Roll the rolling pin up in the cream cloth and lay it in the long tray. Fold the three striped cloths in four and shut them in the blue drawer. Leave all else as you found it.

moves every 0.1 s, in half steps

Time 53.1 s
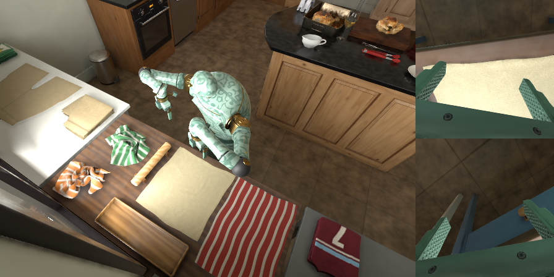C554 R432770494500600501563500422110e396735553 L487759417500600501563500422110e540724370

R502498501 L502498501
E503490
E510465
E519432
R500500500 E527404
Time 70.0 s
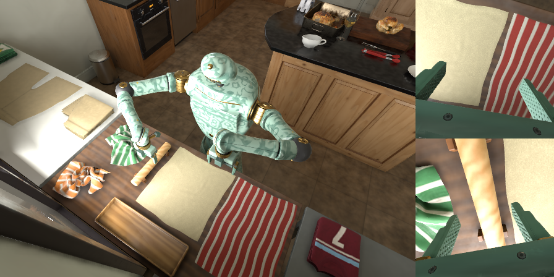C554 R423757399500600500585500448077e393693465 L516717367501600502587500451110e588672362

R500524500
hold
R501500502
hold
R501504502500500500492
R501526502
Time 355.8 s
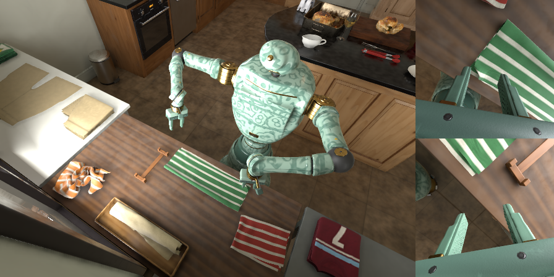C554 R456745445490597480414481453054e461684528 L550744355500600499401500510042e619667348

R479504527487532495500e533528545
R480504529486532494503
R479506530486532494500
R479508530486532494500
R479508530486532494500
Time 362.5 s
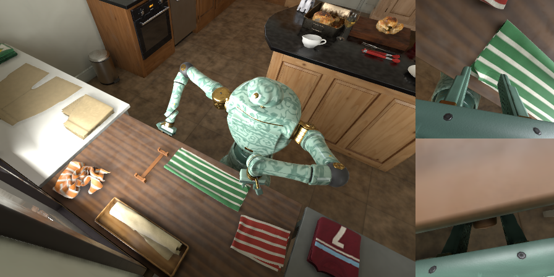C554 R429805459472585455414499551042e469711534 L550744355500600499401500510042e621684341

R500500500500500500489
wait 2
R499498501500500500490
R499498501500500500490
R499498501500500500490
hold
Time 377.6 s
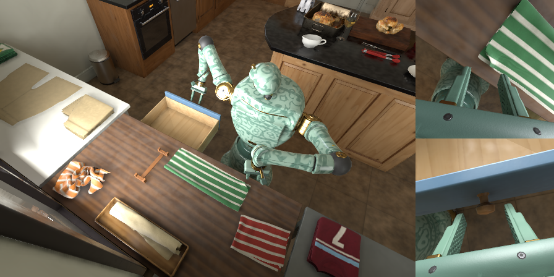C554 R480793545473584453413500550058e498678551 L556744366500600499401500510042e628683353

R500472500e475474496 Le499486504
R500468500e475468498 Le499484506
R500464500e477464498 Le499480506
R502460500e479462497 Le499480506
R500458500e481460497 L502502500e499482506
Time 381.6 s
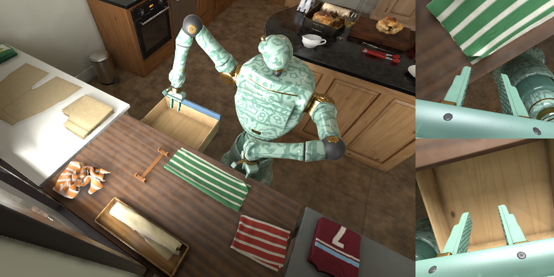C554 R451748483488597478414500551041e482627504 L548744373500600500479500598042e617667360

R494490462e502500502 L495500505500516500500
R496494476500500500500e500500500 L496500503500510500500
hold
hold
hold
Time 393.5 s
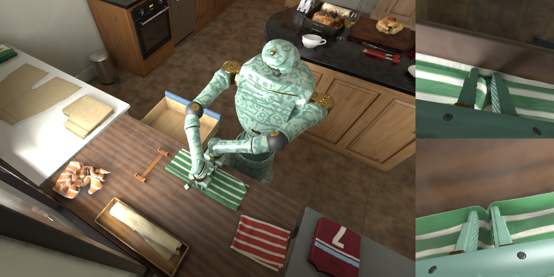C554 R492778368500600500414500552019e484699436 L510776398500600500586500449020e575691385

R499506501501500501495 L500504500500502500494
hold
R499506501500500500495 L500504500501500499495
hold
R500504500500500500497 L500506500500500500497
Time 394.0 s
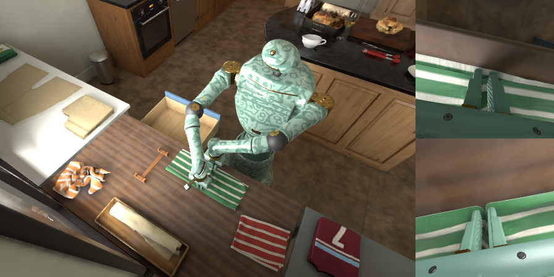C554 R492778368500600500414500552010e484699436 L510776398500600500586500449010e575692385

R500506500
R501506501500500500495 L501504501500500500495
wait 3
R500504500
hold
hold
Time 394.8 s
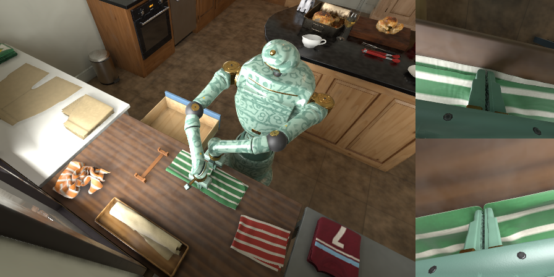C554 R492778368499600500415499552002e484699435 L510776397500600500586500449002e575691385

R501482501 L499482501
R501458501500498500500 L499458501
R500442500 L499444501
R501444501 L500446503
R501464501 L500466503
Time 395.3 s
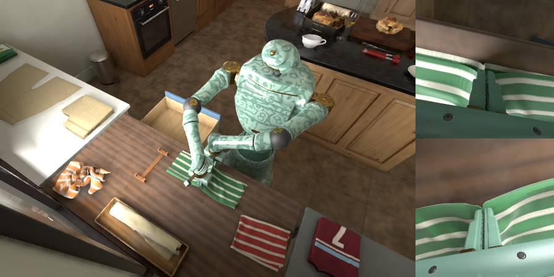C554 R492767368499600500414500551002e481693437 L510765398500600500586500449002e576684384

hold
hold
hold
hold
R500498500 L501500501500500500516
R500496500500500497500 L500502500499500499530
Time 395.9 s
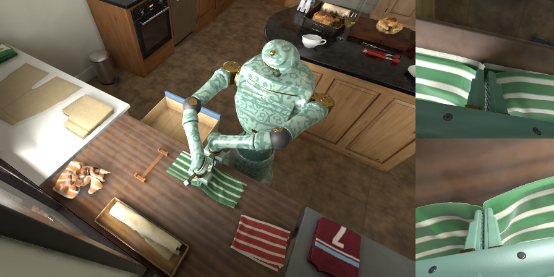C554 R492766368499600500414499551002e481692437 L510765398500600500586500449005e576684384

R500492500 L500508500
R500492503 L499514499
R501492501 L498524496
R501492501 L498532493
R501492501 L497532494
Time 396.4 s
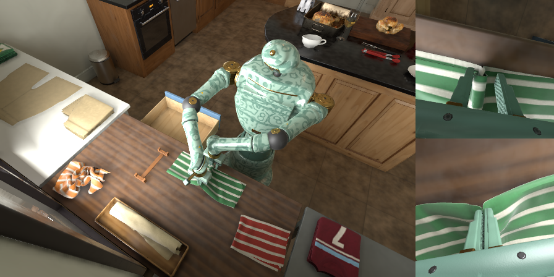C554 R492764368501600500414501551002e481691437 L509771396501600500586499449032e575687385

R500492500 L497528497500502500503
R500494500 L499520499
R501496501 L501512499
R501496501
L500500500
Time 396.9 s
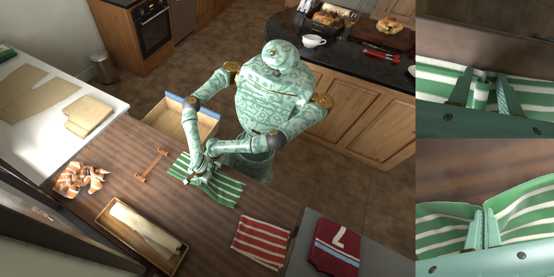C554 R492763368501600500414501551002e480690437 L509775396501600500585499448035e574691386

hold
L501500501500500500491
hold
hold
L500498500500500500491
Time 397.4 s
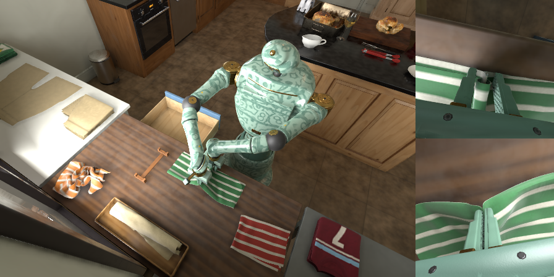C554 R492763368501600500414501551002e481690437 L509775396501600500585499448017e574691386

hold
hold
hold
L500500503500500500492
hold
hold
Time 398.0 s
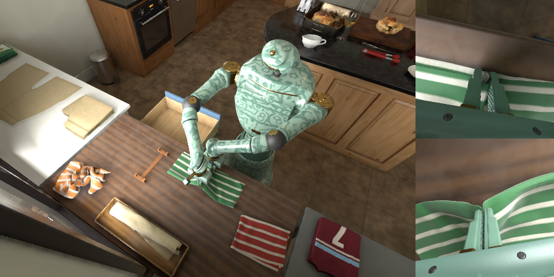C554 R492763368501600500414501551002e480690437 L509775396501600500585499448011e574691386

L500498500500500500495
L501498501500500500495
hold
hold
hold
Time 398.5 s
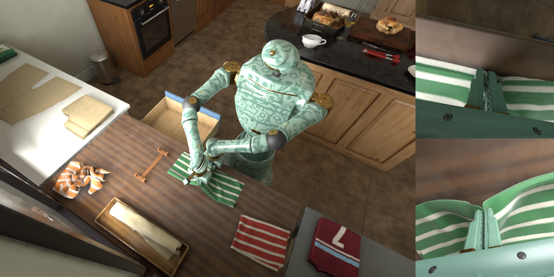C554 R492763368501600500414501551002e481690437 L509775396501600500585499448005e574691386

L500500500501500501490
hold
hold
hold
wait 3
L501488501
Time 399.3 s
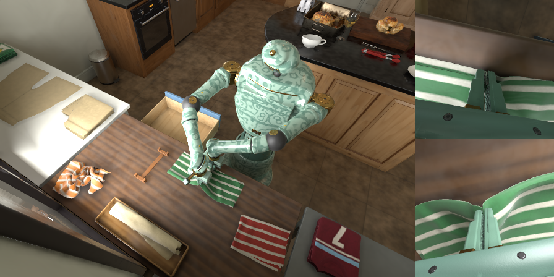C554 R492763368501600500414501551002e481690437 L509775396501600500585500448004e575691386

R500496500499500501500 L500472500
R500492500 L500458500499498501500
R500486503 L501448501
R500480503501500501500 L501444501
R501472501 L500442500
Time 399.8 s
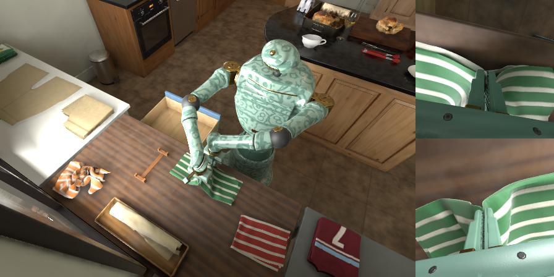C554 R492760368500600500414500551002e480688437 L509764396500600500586500449004e576683384

R501462501 L500442500
R501452501 L500442500
R501448501 L501448501
R501444501 L501450501
R501444501 L501452501
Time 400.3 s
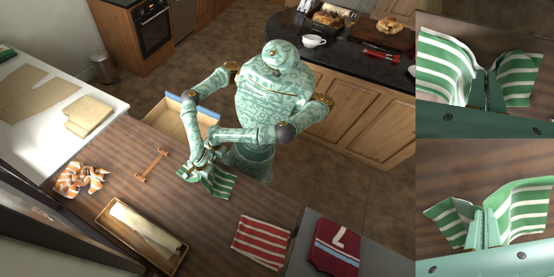C554 R492747368499600500414499551002e479681438 L509748396500600500586500449004e578674383

R501444501 L501450501
R501444501 L501452501
R501444501 L501452501
R501444501 L501450501
R503444503 L502448504
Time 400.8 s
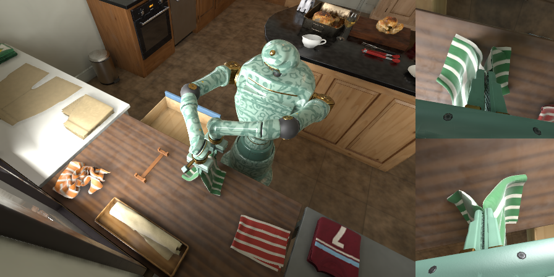C554 R492732368499600500414499551002e480672439 L509735396500600500586500449004e579666384

R503442503 L500444503
R502444504 L501444501
R502444504 L501444501
R503446503 L501446501
R501458501 L501458501
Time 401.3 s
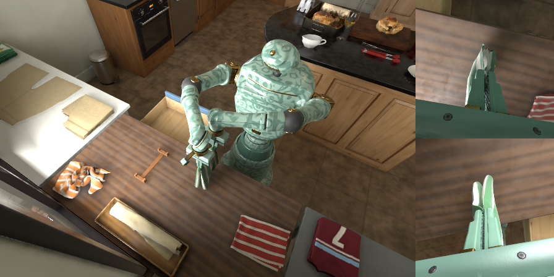C554 R492718369499600500414499551002e482664440 L509721397500600500586500449004e581658386

R501472501 L501472501
R501486501 L500486503
hold
hold
hold
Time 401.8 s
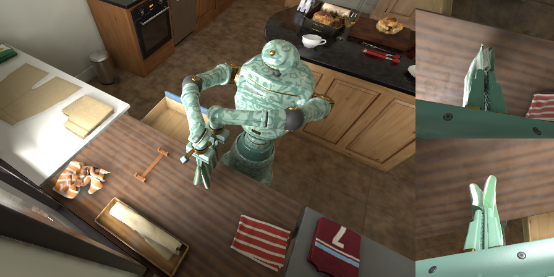C554 R492715369499600500414499551002e483662440 L509718397500600500586500449004e581656387

hold
hold
hold
hold
hold
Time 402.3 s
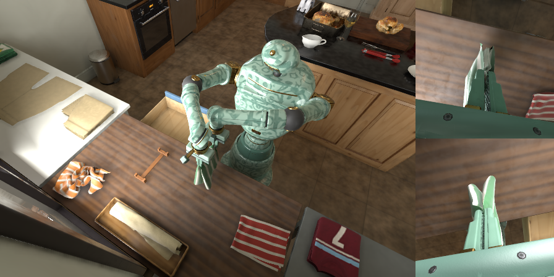C554 R492715369499600500414499551002e483662440 L509718397500600500586500449004e581656387

hold
hold
hold
hold
hold
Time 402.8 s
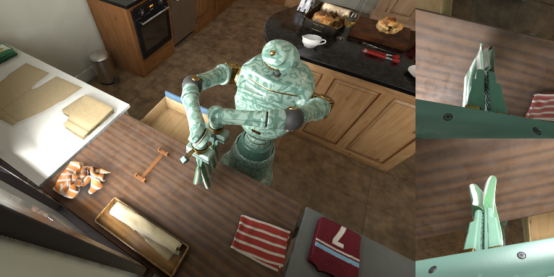C554 R492715369499600500414499551002e483662440 L509718397500600500586500449004e581656387

hold
hold
hold
hold
hold
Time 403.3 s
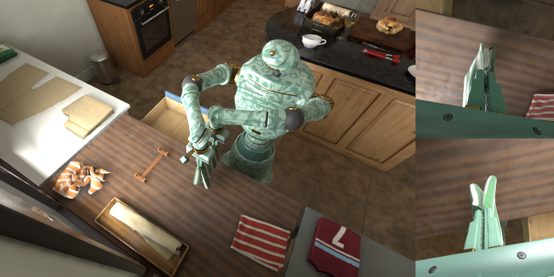C554 R492715369499600500414499551002e483662440 L509718397500600500586500449004e581656387

hold
hold
B495500500
B485499500
B472497500
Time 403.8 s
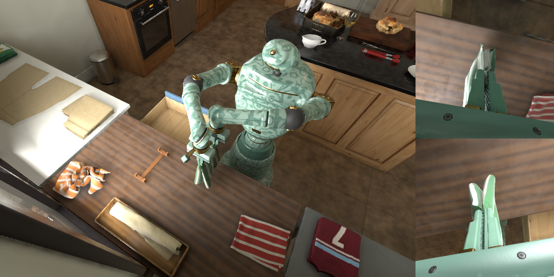C554 R494716372500600501414499551002e484662443 L511719400500600500586500449004e582656389

R504494507497500500500 B461496500
B451496499
B442495499
B438495500
B437495500
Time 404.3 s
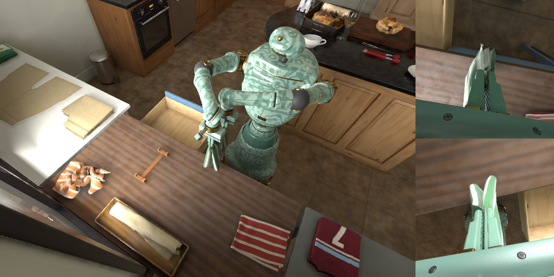C554 R507715399500600500414500552002e495662467 L524718427500600500586500448004e594656414

R501498501 B437495499
B440494499
B444495500
B453496500
B463497500
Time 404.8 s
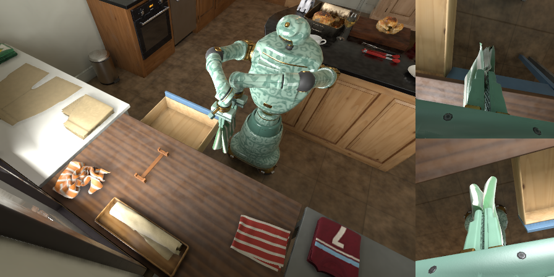C554 R520715426499600499414500552002e509662495 L537718454500600500586500448004e607656442

B475498500
B488499500
B497497500
B500491500
B499484500
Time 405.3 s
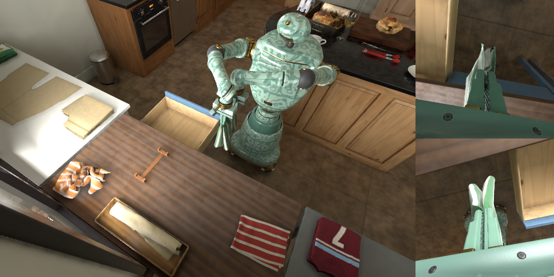C554 R520715430499600500414500552002e510662502 L537719458500600500586500448004e609656448

B498476500
B497469500
B497462500
B497457500
B496452501
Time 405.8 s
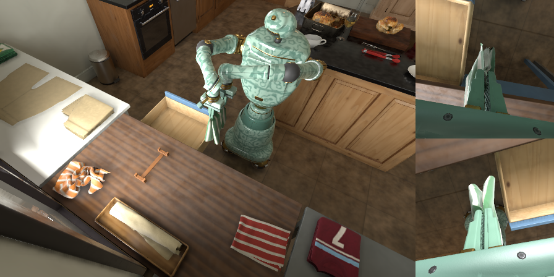C554 R504715442500600500414500552002e496662512 L521718470500600500586500448004e595656458

B496448501
B496446500
B496444500
B495443500
B495444501
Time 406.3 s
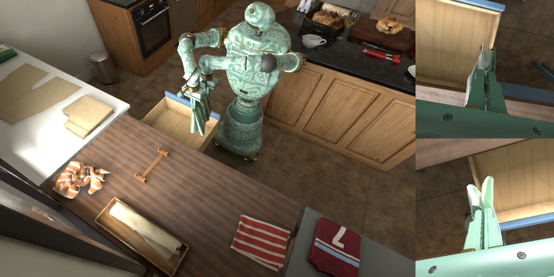C554 R482715457500600500414500552002e473662529 L499719485500600500586500448004e571656475

B496445501
B496450500
B496453500
B497458500
B497463500
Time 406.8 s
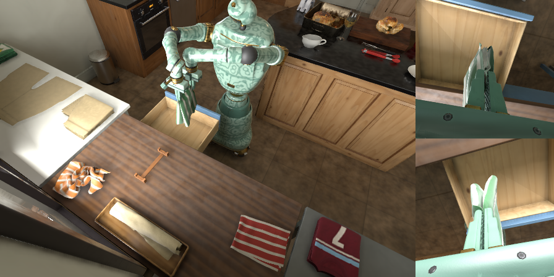C554 R459715474500600500414500551002e451662544 L476718502500600500586500449004e550656491

B497470500
B498477500
B499484500
B500492500
hold
